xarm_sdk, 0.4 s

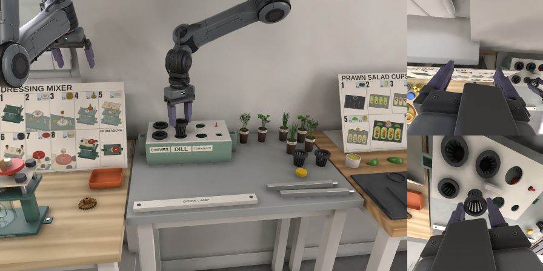R 294 -81 150, 0 0 -100, 57 -82 0, 52. L 356 270 332, 34 0 -94, 0 -100 0, 94. Base. Camera -758 -154 617, 89 -1 -45, 0 -100 1
right.set_servo_cartesian([294.2, -81.4, 150.2, 179.9, -0.3, 34.8])
right.set_gripper_position(467)
left.set_servo_cartesian([356.4, 270.3, 332.1, -180.0, -19.9, -0.2])
left.set_gripper_position(850)
base.move(0.0, 0.0, 0.0)

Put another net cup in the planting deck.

right.set_servo_cartesian([293.3, -82.1, 126.5, 179.9, -0.3, 34.8])
right.set_gripper_position(436)
left.set_servo_cartesian([356.4, 270.2, 332.2, -180.0, -19.9, -0.2])
base.move(0.0, -0.1, 0.0)
